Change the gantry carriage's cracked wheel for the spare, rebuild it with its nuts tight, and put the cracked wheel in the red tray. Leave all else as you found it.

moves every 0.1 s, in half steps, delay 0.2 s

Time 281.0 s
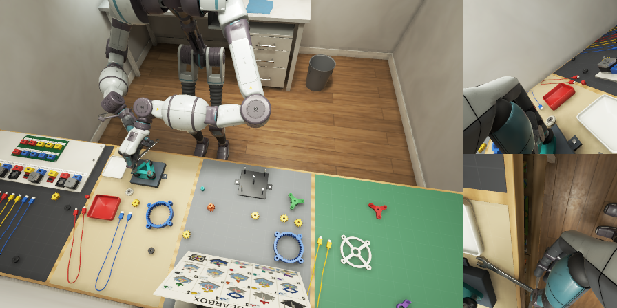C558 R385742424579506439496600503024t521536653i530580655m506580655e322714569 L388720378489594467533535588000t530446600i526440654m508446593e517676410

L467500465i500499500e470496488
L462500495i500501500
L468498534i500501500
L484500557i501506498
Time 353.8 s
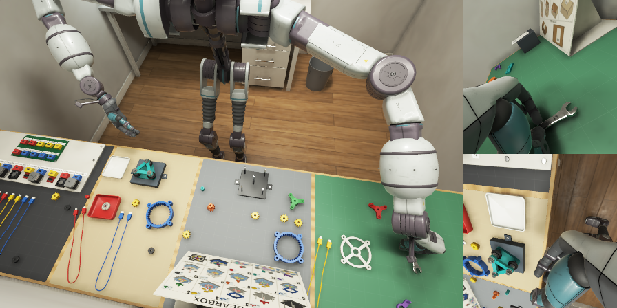C558 R379709417579505439496600504022t521537654i530579654m506579654e306600525 L659739294503600499401503514000t525457634i528430636m509444579e616630399

L500510503
L501512502
L500500500
hold
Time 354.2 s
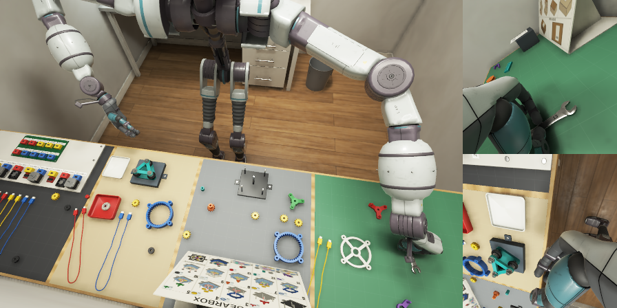C558 R379709417579505439496600504022t521537654i530579654m506579654e306600525 L658741294503600499401503514000t525458634i528430635m509444579e615631399

hold
hold
hold
hold
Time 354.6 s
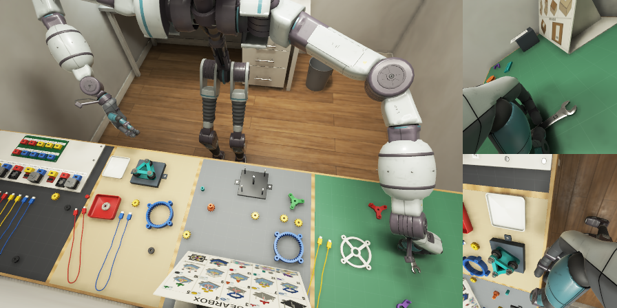C558 R379709417579505439496600504022t521537654i530579654m506579654e306600525 L658741294503600499401503514000t525458634i528430635m509444579e616631399

Lt500495498i501506496
Lt500498499i500502499
Lt500501500i500499500
L501500502
Lt500502500i500499500
Lt500502500i500497500m500501502
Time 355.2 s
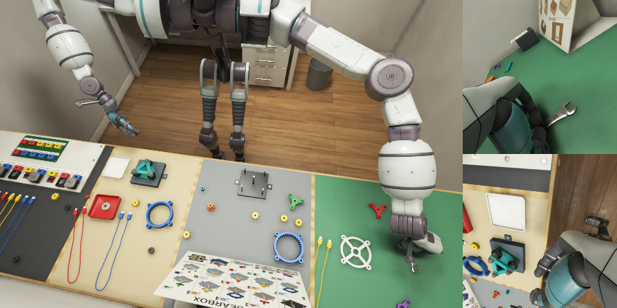C558 R379709417579505439496600504022t521537654i530579654m506579654e306600525 L658741295503600499401503514001t525458634i528430635m509444579e616631399

Lt500504500i499494500m500501506
Lt499505500i498492500m500502509
Lt499503500m500501509
Lm500500507
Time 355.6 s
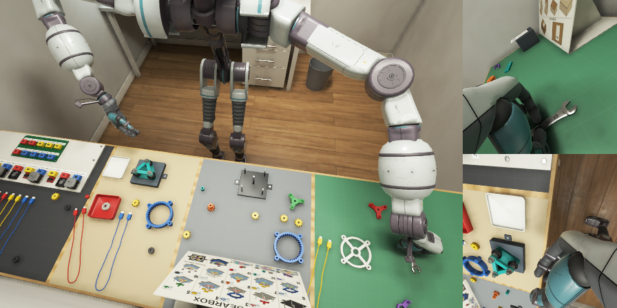C558 R379709417579505439496600504022t521537654i530579654m506579654e306600525 L659741295503600499401503514006t525461634i527425635m509445583e616631399

Lm500500505
Li500499500
hold
hold
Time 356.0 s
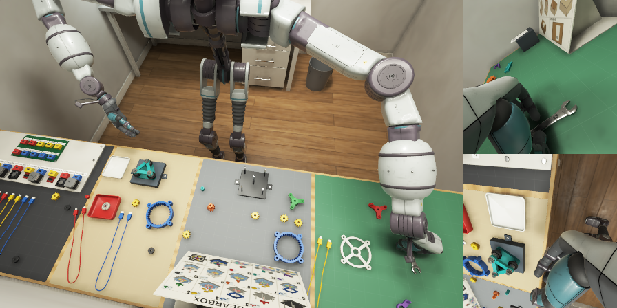C558 R379709417579505439496600504022t521537654i530579654m506579654e306600525 L659741295503600499401503514010t524464634i526421635m509446592e616631399

hold
L500480500
L500458500
L501438504
L503432513
L505418529e540458550
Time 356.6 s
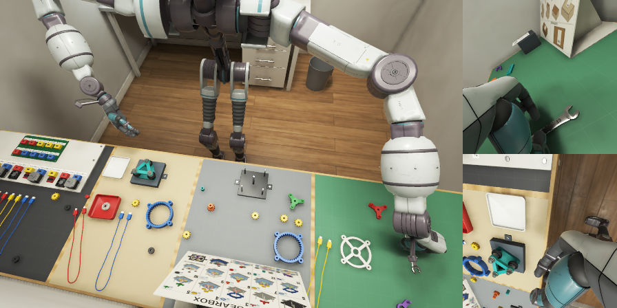C558 R379709416579505439496600504022t521537654i530579654m506579654e306600525 L658736295503600499401503514010t524464634i526420635m509446593e617629401

L509412546e549456571
L511406558
L512408560
L509422552
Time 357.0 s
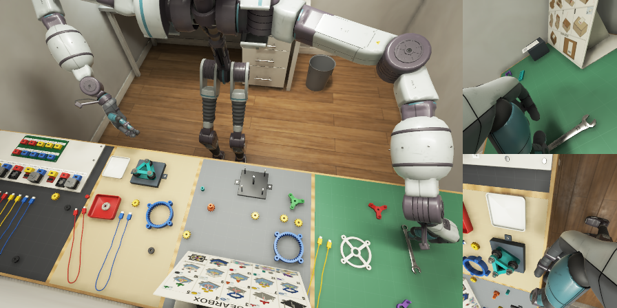C558 R379709416579505439496600504022t521537654i530579654m506579654e306600525 L659721300503600499401504514010t524464634i526420635m509446593e625621411

L507442541
L504468520
L502490506
hold
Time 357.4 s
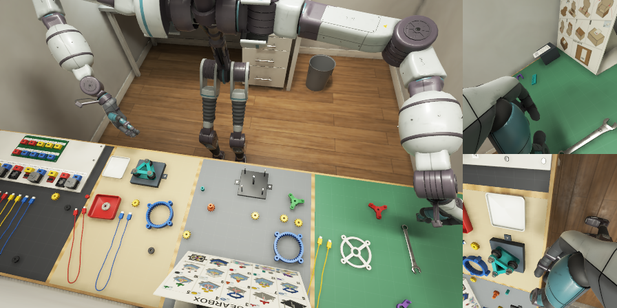C558 R379709417579505439496600504022t521537654i530579654m506579654e306600525 L662704312503600498401503514010t524464634i526420635m509446593e634618427

hold
hold
hold
L500498503
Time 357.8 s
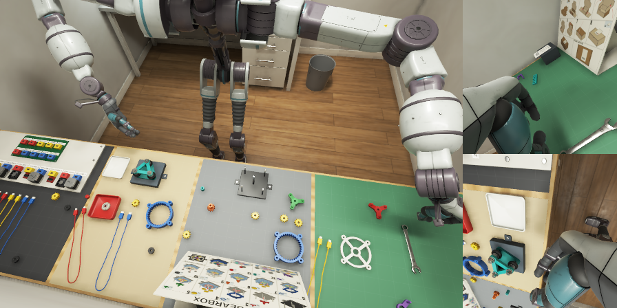C558 R379709417579505439496600504022t521537654i530579654m506579654e306600525 L662704312503600499401503514010t524464634i526420635m509446593e634618428

hold
L501500502
hold
hold
